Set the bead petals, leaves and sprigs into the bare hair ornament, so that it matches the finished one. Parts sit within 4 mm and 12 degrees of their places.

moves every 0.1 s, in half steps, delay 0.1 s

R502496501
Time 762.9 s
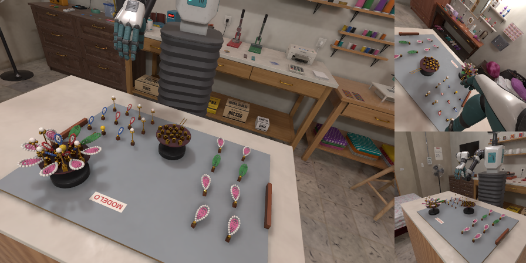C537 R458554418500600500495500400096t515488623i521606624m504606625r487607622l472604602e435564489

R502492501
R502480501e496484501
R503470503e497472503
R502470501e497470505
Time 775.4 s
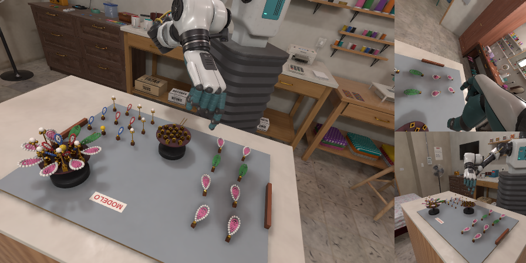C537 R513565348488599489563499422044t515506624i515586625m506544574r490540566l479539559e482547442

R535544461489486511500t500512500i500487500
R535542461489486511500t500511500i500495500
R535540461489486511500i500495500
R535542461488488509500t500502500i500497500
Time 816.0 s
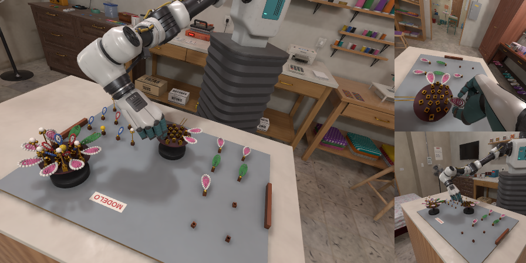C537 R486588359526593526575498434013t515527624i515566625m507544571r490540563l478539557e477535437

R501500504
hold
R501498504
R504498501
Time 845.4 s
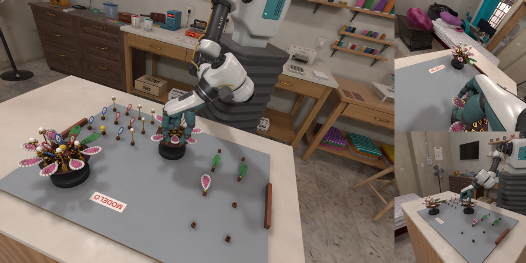C537 R498589356499599483400497493013t515526624i515564626m506544571r490541563l479539557e517565443

hold
R501498502t500503500
hold
R503498503
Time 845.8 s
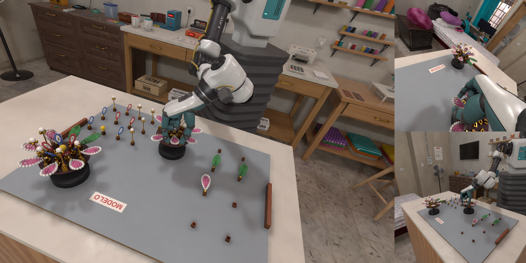C537 R498589356499599483400497493013t515526624i515564626m506544571r490541563l479539557e517566443

R499498502
R501498502
R501498504
R503498503
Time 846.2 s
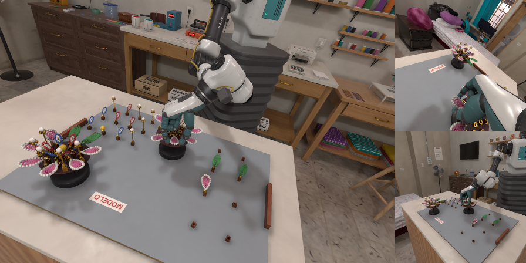C537 R498589356499599483400497493013t515526624i515564626m506544571r490541563l479539557e517566443

hold
hold
R502498501
R502500501
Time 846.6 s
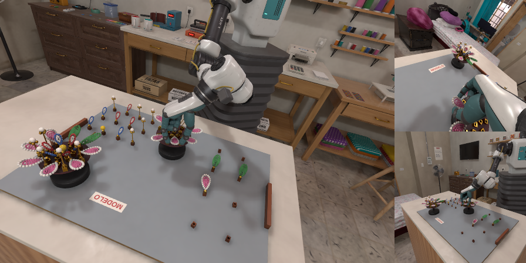C537 R498590356499599483400497493013t515526624i515564626m506544571r490541563l479539557e517566443

R502502501
R501502502
R501502502
R501500504
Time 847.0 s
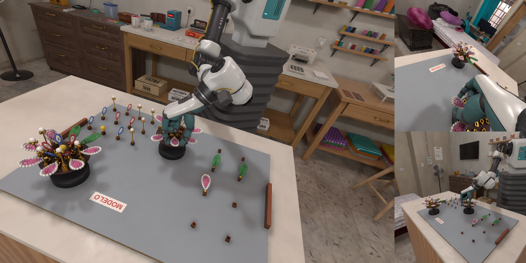C537 R498591356499599483400497493013t515526624i515564626m506544571r490541563l479539557e517566443

hold
hold
hold
Rt499502500i500499500
Rt500499500i500499500
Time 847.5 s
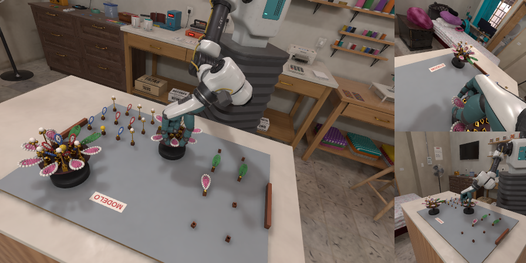C537 R498591356499599483400497493013t515526624i515564626m506544571r490541563l479539557e517566443

Rt500498500i500502500
Rt500496500i500504500
Rt500495500i500508500m500500501r500500501l500500501
Rt500497500i500506500m500500502r500500502l500500502
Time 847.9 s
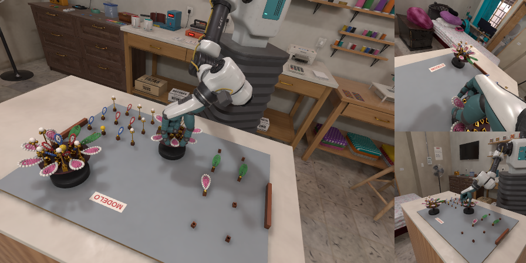C537 R498591356499599483400497493016t515524625i515565626m506544571r490541563l479539557e517566443

Rt500501500
Rt500502500m500500502r500500502
Rl501500501
R500492500500496500500i500499500
R499482498500490500500m500500501
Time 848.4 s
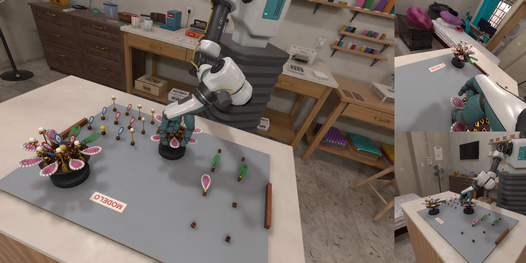C537 R498591356499599483400497493020t515523625i515571626m506544573r490541565l478539559e517566443

R496468495502480499500
R493454489502470501500
R490442486502464501500r500499501
R490436486502462501500
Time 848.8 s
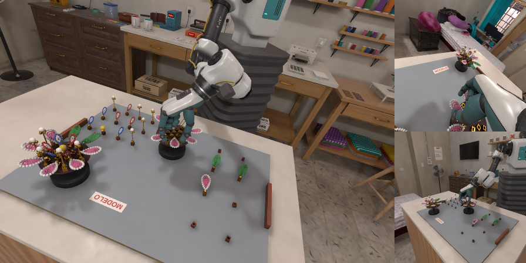C537 R497584354501599485403497477020t515523625i515571626m506544574r490541565l479539559e511564443

R490432486504460501500
R492432486504460501500
R491432484502460501500
R492434486502462501500
